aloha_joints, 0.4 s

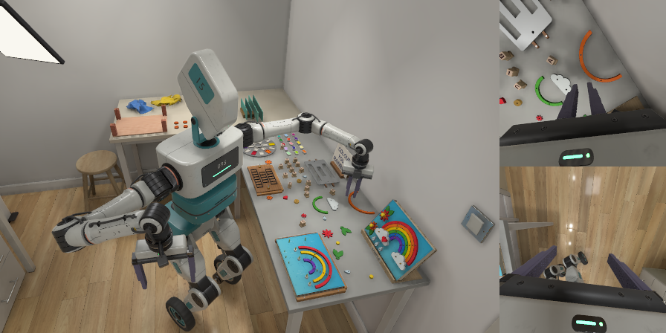R joints 143 83 -114 113 107 -114 72, 330 -419 233, 0 0 -100, -64 -77 0, 128. L joints 97 61 -97 69 -86 90 120, 517 479 85, 0 -1 -100, 93 37 0, 23. Torso joints 301. Base. Camera 859 -707 1064, -51 63 -59, 77 64 2
[1.684, 1.065, -1.689, 1.210, -1.508, 1.570, 2.097, 0.18, 2.499, 1.453, -1.995, 1.965, 1.875, -1.988, 1.253, 1.00, 0.301, 0.000, 0.000, 0.000]

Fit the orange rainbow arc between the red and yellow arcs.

[1.673, 1.098, -1.750, 1.131, -1.493, 1.509, 2.260, 0.18, 2.500, 1.452, -1.994, 1.963, 1.876, -1.990, 1.253, 1.00, 0.300, 0.000, 0.000, 0.000]
